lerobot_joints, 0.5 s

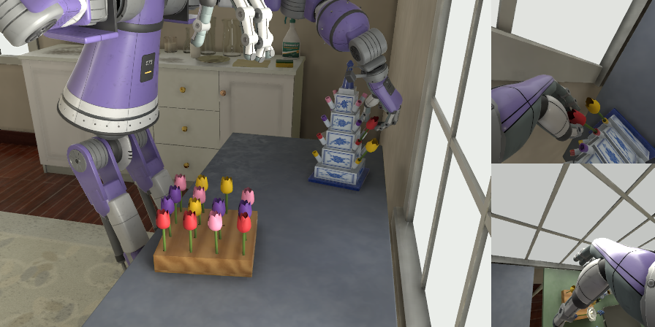R joints 105 64 -53 84 -115 92 -154, 538 -430 526, 0 0 -100, 97 -26 0, 96, tips 15 -12 123, 21 106 124, 4 106 125, -13 107 122. L joints 105 31 -110 67 69 -73 35, 579 273 224, -38 41 -83, -92 -7 39, 22, tips 15 -28 124, 24 -65 125, 6 -66 126, -10 -40 64. Torso joints 495. Base. Camera 836 -944 622, -43 81 -40, 88 47 1
{"right_j1.pos": 105.0, "right_j2.pos": 63.8, "right_j3.pos": -52.6, "right_j4.pos": 83.7, "right_j5.pos": -114.9, "right_j6.pos": 92.5, "right_j7.pos": -153.8, "right_grip.pos": 100, "right_thumb_x.pos": 14.9, "right_thumb_y.pos": -12.0, "right_thumb_z.pos": 123.1, "right_index_x.pos": 21.1, "right_index_y.pos": 105.6, "right_index_z.pos": 124.2, "right_middle_x.pos": 3.9, "right_middle_y.pos": 106.3, "right_middle_z.pos": 125.3, "right_ring_x.pos": -12.5, "right_ring_y.pos": 106.7, "right_ring_z.pos": 121.6, "left_j1.pos": 105.2, "left_j2.pos": 31.3, "left_j3.pos": -109.7, "left_j4.pos": 67.1, "left_j5.pos": 68.9, "left_j6.pos": -73.0, "left_j7.pos": 35.2, "left_grip.pos": 23, "left_thumb_x.pos": 15.1, "left_thumb_y.pos": -28.2, "left_thumb_z.pos": 124.4, "left_index_x.pos": 24.1, "left_index_y.pos": -64.8, "left_index_z.pos": 125.3, "left_middle_x.pos": 5.9, "left_middle_y.pos": -65.7, "left_middle_z.pos": 125.5, "left_ring_x.pos": -9.9, "left_ring_y.pos": -40.0, "left_ring_z.pos": 64.1, "t1.pos": 494.6, "forward.pos": 0.0, "left.pos": 0.0, "turn_left.pos": 0.0}

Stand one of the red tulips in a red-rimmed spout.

{"right_j1.pos": 105.0, "right_j2.pos": 63.8, "right_j3.pos": -52.6, "right_j4.pos": 83.7, "right_j5.pos": -114.9, "right_j6.pos": 92.5, "right_j7.pos": -153.8, "right_grip.pos": 100, "right_thumb_x.pos": 14.9, "right_thumb_y.pos": -12.0, "right_thumb_z.pos": 123.1, "right_index_x.pos": 21.1, "right_index_y.pos": 105.6, "right_index_z.pos": 124.2, "right_middle_x.pos": 3.9, "right_middle_y.pos": 106.3, "right_middle_z.pos": 125.3, "right_ring_x.pos": -12.6, "right_ring_y.pos": 106.7, "right_ring_z.pos": 121.6, "left_j1.pos": 105.2, "left_j2.pos": 31.5, "left_j3.pos": -109.7, "left_j4.pos": 67.2, "left_j5.pos": 68.9, "left_j6.pos": -73.0, "left_j7.pos": 35.1, "left_grip.pos": 30, "left_thumb_x.pos": 15.3, "left_thumb_y.pos": -24.3, "left_thumb_z.pos": 124.5, "left_index_x.pos": 24.2, "left_index_y.pos": -68.4, "left_index_z.pos": 125.5, "left_middle_x.pos": 5.9, "left_middle_y.pos": -69.7, "left_middle_z.pos": 125.5, "left_ring_x.pos": -9.9, "left_ring_y.pos": -40.0, "left_ring_z.pos": 64.5, "t1.pos": 494.6, "forward.pos": 0.0, "left.pos": -0.1, "turn_left.pos": 0.0}
